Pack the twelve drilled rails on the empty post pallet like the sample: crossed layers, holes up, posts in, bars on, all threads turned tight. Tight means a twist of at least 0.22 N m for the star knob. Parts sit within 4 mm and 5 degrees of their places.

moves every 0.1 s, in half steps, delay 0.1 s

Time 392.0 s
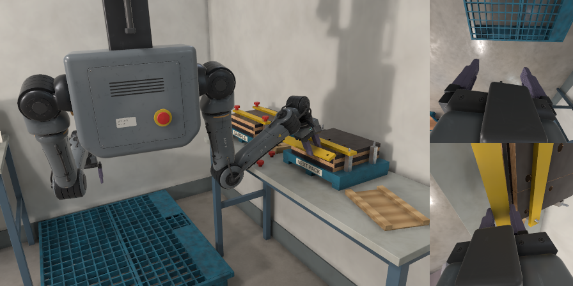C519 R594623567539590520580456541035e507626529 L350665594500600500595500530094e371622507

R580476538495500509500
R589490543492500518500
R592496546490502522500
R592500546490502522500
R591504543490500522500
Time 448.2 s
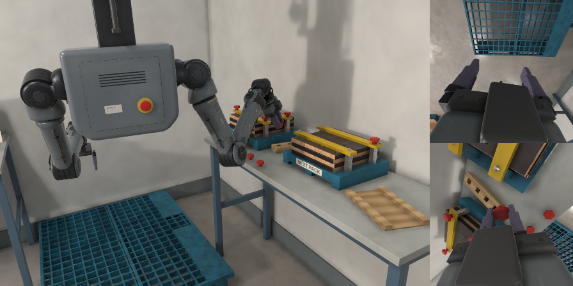C519 R575618634541589521465537414033e510621562 L331665633500600500595500530094e352622545

R606492517490494509500
R606494517489494513500
R606492517489492515500
R604492516489490515500
R596492515489492515500
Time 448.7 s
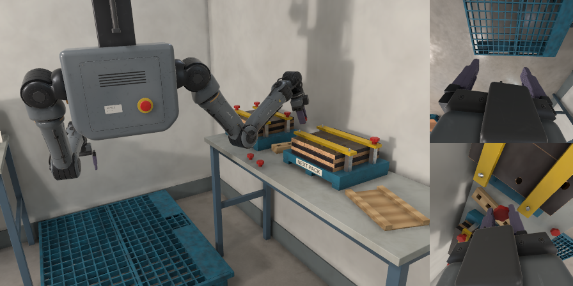C519 R604616639528595514468523408033e525607582 L331665633500600500595500530094e352622545

R586494514491492514500
R564496509492494510500
R540498505496496507500
R518500502492468499500
R506500500485428493500
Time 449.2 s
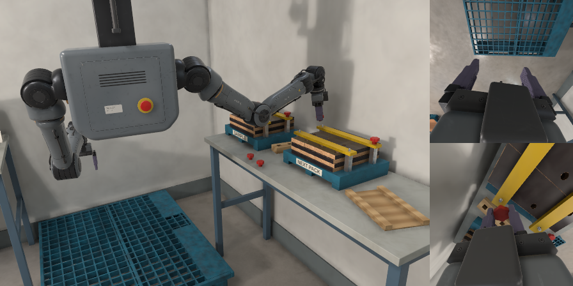C519 R619615642519598510480513403033e537591589 L331665633500600500595500530094e352622545

R500500500482406492500
R500500500482400492500
R500500500482400492500
R500500500480400491500
R500500500480400491500e511480504
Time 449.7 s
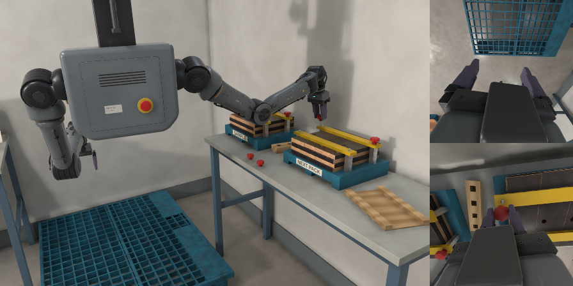C519 R619615642518598509567494426033e538589590 L331665633500600500595500530094e352622545

R502498501482400492500e520468504
R502498501482400492500e527458503
R500500500482400490500
R498500499482400492500e525464496
R498500499482402492500
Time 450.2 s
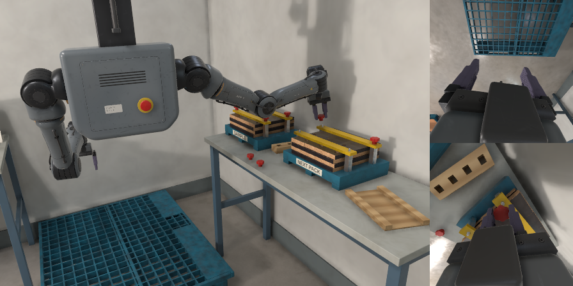C519 R619615642519598509597480515033e544580590 L331665633500600500595500530094e352622545

R503498499482400492500
R501500498480400491500e507486498
R500500500482400492500e497504501
R497502501482400492500e497504501
R500500500480400489500e500500500
